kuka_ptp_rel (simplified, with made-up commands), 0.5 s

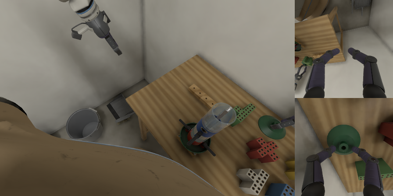R joints 91 40 -124 66 -53 15 -14, 470 -400 45, 7 7 -99, -71 70 0, 42, tips 0 -30 146, 0 29 147. L joints 121 55 -116 114 -63 8 20, 424 300 232, 26 -22 -94, 64 77 0, 21, tips 0 19 146, 0 -19 146. Torso joints 560. Base. Head 23 60. Camera 80 26 593, 46 20 -87, 39 -92 0

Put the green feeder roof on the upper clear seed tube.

R: PTP_REL {A1 -0.98, A2 -0.49, A3 0.01, A4 -0.98, A5 0.67, A6 0.03, A7 -0.17}
R: GRIP(22.8)
R: SET_thumb({thumb_x 0.0, thumb_y 12.2, thumb_z -0.1})
R: SET_index({index_x 0.0, index_y -12.5, index_z -0.4})
